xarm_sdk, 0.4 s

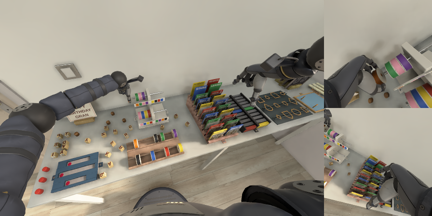R 411 -348 1208, 0 0 -100, 100 0 0, 72, tips 15 -12 123, 16 105 124, 6 43 74, -10 40 67, -21 39 59. L 685 127 965, -10 -1 -99, -98 -15 10, 30, tips 15 -16 124, 15 -77 125, 6 -45 62, -10 -43 56, -22 -42 51. Base. Camera 126 -10 1506, 63 -8 -77, -13 -99 0
right.set_servo_cartesian([410.6, -348.5, 1207.6, -180.0, 0.0, 90.0])
right.set_gripper_position(635)
right.move_thumb(15.1, -12.3, 123.0)
right.move_index(15.6, 105.5, 123.8)
right.move_middle(5.8, 43.4, 74.0)
right.move_ring(-9.6, 40.1, 66.5)
right.move_little(-21.1, 39.0, 59.2)
left.set_servo_cartesian([684.6, 127.1, 965.5, 174.1, 0.1, -81.1])
left.set_gripper_position(267)
left.move_thumb(15.4, -15.7, 124.2)
left.move_index(15.3, -77.0, 125.2)
left.move_middle(6.4, -44.7, 62.3)
left.move_ring(-9.9, -42.5, 56.0)
left.move_little(-21.7, -41.6, 50.9)
base.move(0.0, 0.0, 0.0)

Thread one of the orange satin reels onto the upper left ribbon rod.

right.set_gripper_position(634)
right.move_thumb(14.9, -12.0, 123.1)
right.move_index(15.8, 105.6, 124.2)
right.move_middle(5.8, 43.4, 73.9)
right.move_ring(-9.7, 40.2, 66.4)
right.move_little(-21.0, 39.0, 59.0)
left.set_gripper_position(132)
left.move_thumb(16.5, -33.6, 121.2)
left.move_index(17.3, -59.5, 122.4)
left.move_middle(6.3, -44.8, 62.3)
left.move_ring(-10.4, -42.0, 56.4)
left.move_little(-21.1, -40.8, 51.6)
